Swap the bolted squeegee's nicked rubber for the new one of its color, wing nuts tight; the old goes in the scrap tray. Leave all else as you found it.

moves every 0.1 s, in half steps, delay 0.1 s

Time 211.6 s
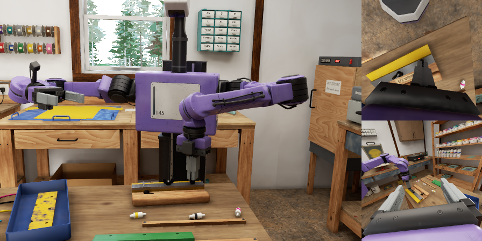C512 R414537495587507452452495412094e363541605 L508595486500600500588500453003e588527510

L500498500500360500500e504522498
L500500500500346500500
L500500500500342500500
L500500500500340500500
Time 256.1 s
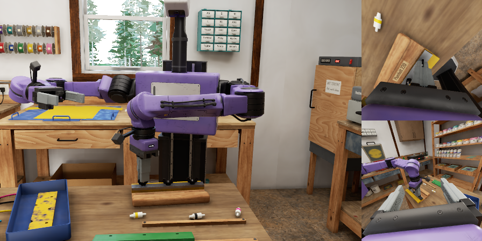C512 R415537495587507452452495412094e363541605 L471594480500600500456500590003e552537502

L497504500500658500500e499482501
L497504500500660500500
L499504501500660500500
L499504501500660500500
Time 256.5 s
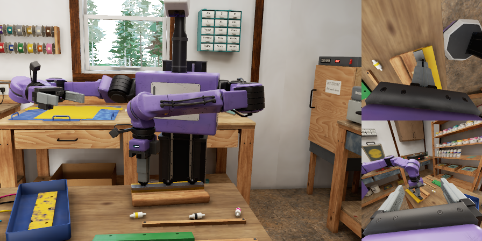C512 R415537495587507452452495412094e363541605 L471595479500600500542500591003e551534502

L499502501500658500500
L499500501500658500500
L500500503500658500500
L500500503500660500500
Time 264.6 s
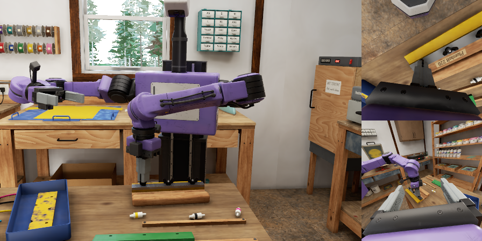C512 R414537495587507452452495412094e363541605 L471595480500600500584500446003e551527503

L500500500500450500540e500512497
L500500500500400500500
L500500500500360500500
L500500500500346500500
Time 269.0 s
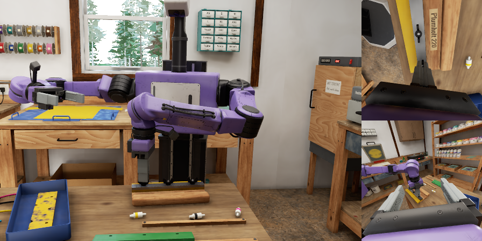C512 R415537495587507452452495412094e363541605 L471595480500600500476500403003e551553504

L500504500500658500500
L500504500499658499500
L501504501500658500500e501470496
L501504501500658500500
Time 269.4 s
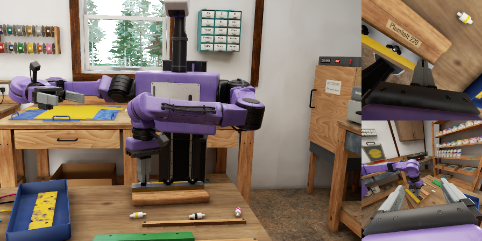C512 R415537495587507452452495412094e363541605 L471595480500600500410500456003e552547503

L501504501500658500500
L501504501499656499500
L501504501499656499500
L501504501499656499500
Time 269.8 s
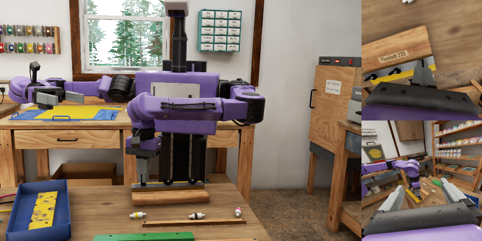C512 R414537495587507452452495412094e363541605 L471595480500600500409500542003e552542502

L501504501500658500500e500478500
L501504501500658500500
L501504501500658500500
L501504501500658500500
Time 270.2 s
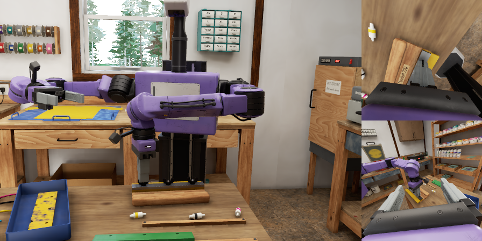C512 R414537495587507452452495412094e363541605 L471595480500600500474500597003e552537502

L501504501500658500500
L501502501500658500500
L501500501500658500500
L501500501500656500500e499484501
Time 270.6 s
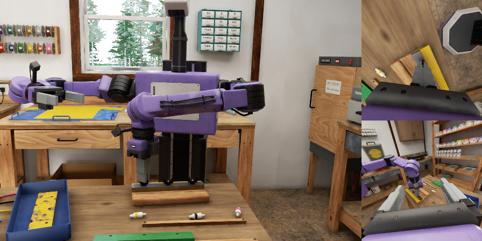C512 R414537495587507452452495412094e363541605 L471595480500600500558500581003e551533502

L501500501500656500500
L501500501500650500500
L501500501501608499500
L501500501501562499500
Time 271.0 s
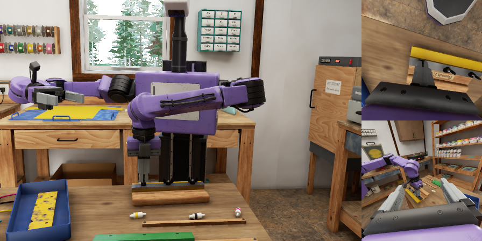C512 R414537495587507452452495412094e363541605 L471595480500600500600500510003e551530503

hold
L500500500500508500500
hold
hold
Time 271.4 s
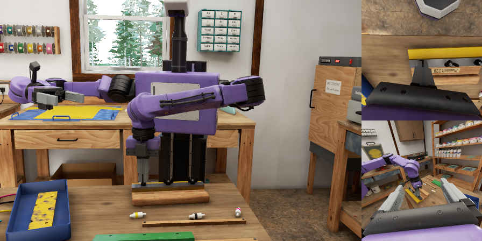C512 R414537495587507452452495412094e363541605 L471595480500600500600500492003e551529503

L500500500500450500540
L500500500500400500500
L500500500500360500500
L501498499500346500500e506526497
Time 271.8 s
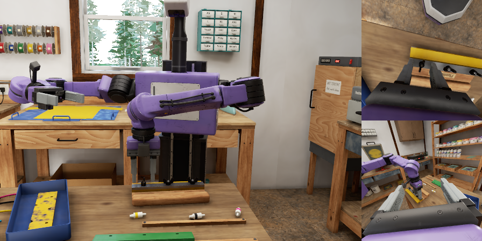C512 R414537495587507452452495412094e363541605 L471595480500600500597500523043e551529503

L503500500500342500500
L501500501500340500500
L500500500500340500500
L500500500500340500500
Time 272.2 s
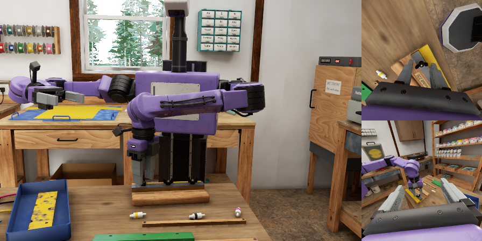C512 R414537495587507452452495412094e363541605 L471595480500600500544500590043e552533502

L500500500500340500500
L500500500500340500500
L500500500499340499500
Re499500501 L500500500499340499500e500532500
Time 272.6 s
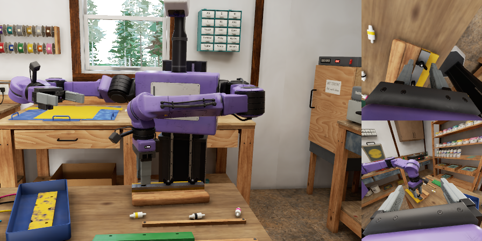C512 R414537495587507452452495412094e363541605 L471595480500600500457500590043e552537502

L500500500500340500500
L500500500500348500500
L500500500500390500500
L500500500500438500500
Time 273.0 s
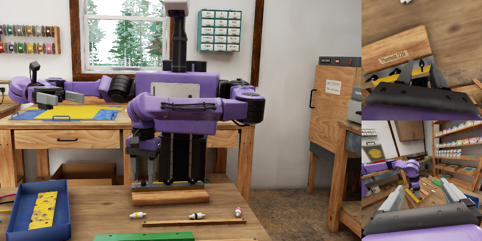C512 R414537495587507452452495412094e363541605 L471595480500600500403500525043e552542502

hold
hold
L501500501
hold
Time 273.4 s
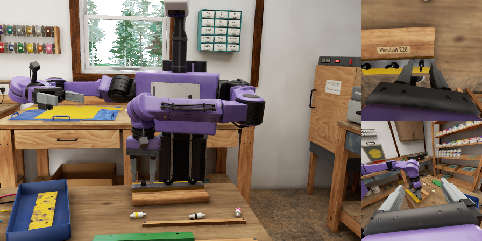C512 R414537495587507452452495412094e363541605 L471595480500600500400500508043e552543502

hold
L500500500500500500460
L500500500500500500460
L500500500500500500468
hold
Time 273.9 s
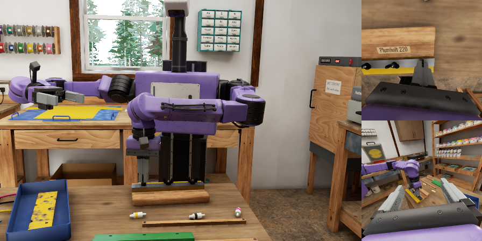C512 R414537495587507452452495412094e363541605 L471595480500600500400500508003e552543502

L500502500500508500500
L500508500500524500500
L500514500500540500500
L500518500499548499500
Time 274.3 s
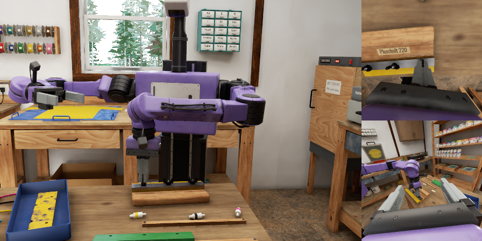C512 R415537495587507452452495412094e363541605 L471595480500600500401500515003e552543502

L500522500499552499500
L500522500500552500500
L500524500500554500500
L500524500500554500500
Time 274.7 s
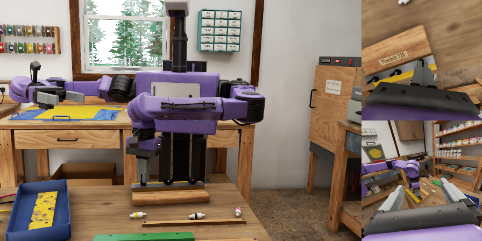C512 R415537495587507452452495412094e363541605 L471595480500600500409500541003e552541502

L500524500501554499500
L500524500501554499500
L500524500501552499500
L500522500501552499500
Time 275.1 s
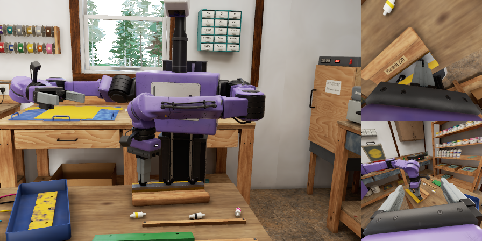C512 R415537496587507452452495412094e363541605 L471595480500600499425500566003e552540502

L500522500501552499500
L500522500501554499500
L500522500501554499500
L500522500501554499500
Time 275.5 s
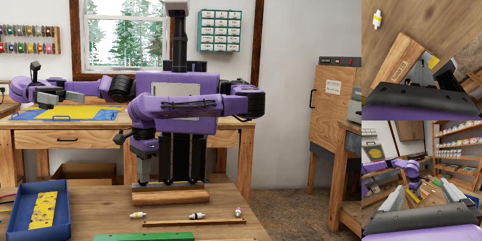C512 R415537495587507452452495412094e363541605 L471595480500600499447501585003e552538502

L500522500501554499500
L500522500501554499500
L500522500501554499500
L500522500501556499500
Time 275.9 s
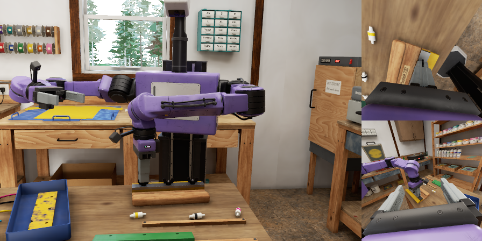C512 R415537496587507452452495412094e363541605 L471595480500600499473501596003e552536502

L500522500501550499500
L500522500501540499500e496514499
L499522501501530499500e500514500
L499522501501526499500
